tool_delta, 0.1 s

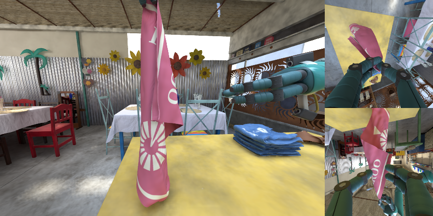R 157 9 237, -96 24 17, -17 1 -98, 27, tips 0 -23 145, 12 22 146, -12 21 146. L -32 -195 266, 22 88 43, -12 -41 90, 0, tips 0 3 146, 12 -2 147, -12 -4 147. Base. Head 0 10. Camera 1098, 0 17 98, 100 0 0

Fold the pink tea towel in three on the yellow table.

R500500500500500500501t500500500i500500500m500501500 L500500500t500474483i500520489m500520489 B500500500
